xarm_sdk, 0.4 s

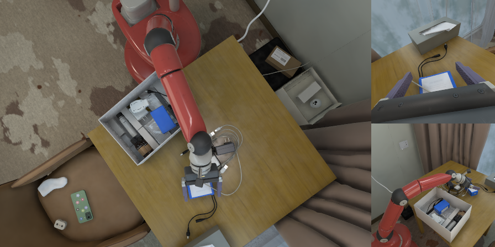R 739 -261 75, 72 -42 -55, -47 -88 6, 108. Camera 549 -210 1050, -6 5 -100, 57 82 1
arm.set_servo_cartesian([738.8, -261.5, 75.3, 174.0, -56.3, -22.8])
arm.set_gripper_position(835)

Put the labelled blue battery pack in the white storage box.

arm.set_servo_cartesian([729.8, -262.2, 41.9, 176.9, -54.0, -23.6])
